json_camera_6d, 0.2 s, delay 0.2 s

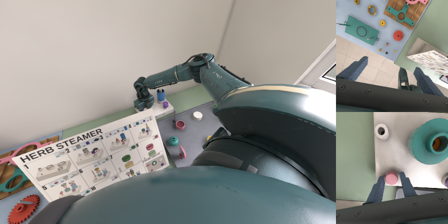R -137 8 709, -2 69 72, 69 -51 51, 36. L -547 122 80, 0 70 72, 73 -49 48, 110. Base. Head -43 46. Camera 576, 0 -70 -72
{"right": {"position": [-0.137, 0.008, 0.709], "rotation": [-0.723, -0.510, 0.467, 0.691, -0.511, 0.512], "gripper": 0.036}, "left": {"position": [-0.547, 0.122, 0.080], "rotation": [-0.681, -0.524, 0.510, 0.732, -0.488, 0.476], "gripper": 0.110}, "base": [0.000, 0.000, 0.000], "head": [-0.749, 0.798]}

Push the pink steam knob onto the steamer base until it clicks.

{"right": {"position": [-0.138, -0.005, 0.696], "rotation": [-0.723, -0.510, 0.466, 0.691, -0.510, 0.512], "gripper": 0.036}, "left": {"position": [-0.547, 0.122, 0.079], "rotation": [-0.681, -0.525, 0.510, 0.732, -0.488, 0.476], "gripper": 0.110}, "base": [0.000, 0.000, 0.000], "head": [-0.749, 0.798]}
